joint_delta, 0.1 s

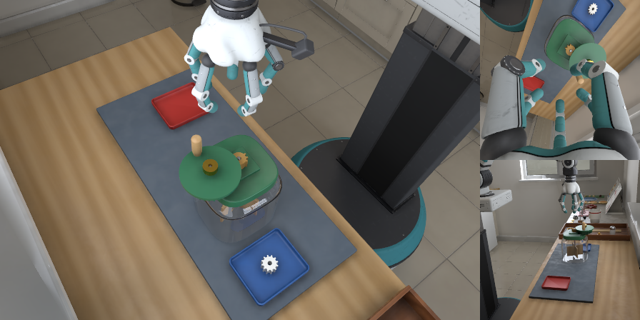R joints 7 30 96 0 53 17, 617 -68 334, 0 0 -100, 92 -40 0, 70, tips 0 -50 147, 38 -12 147, 23 32 147, -23 32 147, -38 -12 147. Torso joints 826. Base. Camera 874 262 766, -37 -42 -83, -80 60 6

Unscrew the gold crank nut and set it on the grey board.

R487523465500512688480t500511500i488504500m493490500r507490500l512504500
